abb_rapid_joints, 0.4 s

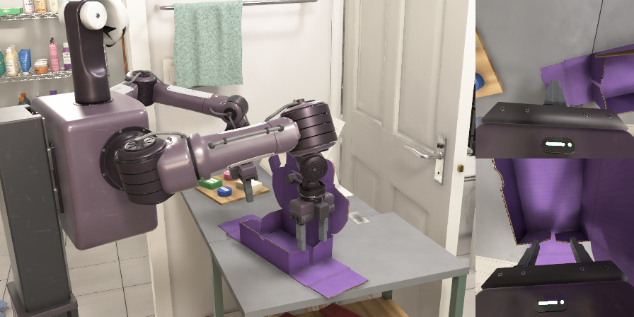R joints 101 22 -116 84 -69 12 58, 532 -110 75, 2 0 -100, 100 7 2, 63. L joints 96 42 -107 89 -71 1 121, 549 217 79, 13 -3 -99, -28 -96 0, 0. Torso joints 719. Base. Camera -249 -1076 716, 48 82 -32, 85 -52 -4
T_ROB_R: MoveAbsJ [101.5,22.0,-115.8,84.0,-68.9,12.0,57.7], vmax, fine, tool0;
T_ROB_R: g_MoveTo 62.6;
T_ROB_L: MoveAbsJ [96.4,41.9,-107.2,89.1,-70.9,0.9,121.3], vmax, fine, tool0;
T_ROB_L: g_MoveTo 0.0;
Set_torso [718.5];
Set_base [0.0,0.0,0.0];

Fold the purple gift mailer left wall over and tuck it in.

T_ROB_R: MoveAbsJ [100.2,21.2,-116.6,82.1,-68.6,12.8,56.7], vmax, fine, tool0;
T_ROB_R: g_MoveTo 64.4;
T_ROB_L: MoveAbsJ [95.1,38.4,-115.0,75.0,-69.9,9.6,119.3], vmax, fine, tool0;
Set_torso [714.5];
